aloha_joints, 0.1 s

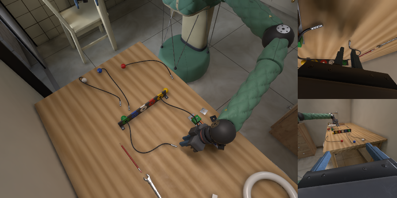R joints 33 68 -28 122 -53 36 -59, 681 -246 948, 35 92 -16, 93 -32 18, 110. L joints 88 71 -92 64 -56 69 87, 852 748 814, 37 -47 -80, 92 28 27, 22. Torso joints 473. Camera 1079 892 1642, -27 -43 -86, -74 66 -10
[1.540, 1.245, -1.601, 1.117, -0.975, 1.201, 1.524, 0.20, 0.583, 1.182, -0.491, 2.135, -0.918, 0.636, -1.026, 1.00, 0.473]

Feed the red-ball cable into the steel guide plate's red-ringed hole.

[1.559, 1.243, -1.606, 1.120, -1.044, 1.265, 1.407, 0.20, 0.583, 1.183, -0.490, 2.135, -0.918, 0.636, -1.026, 1.00, 0.473]
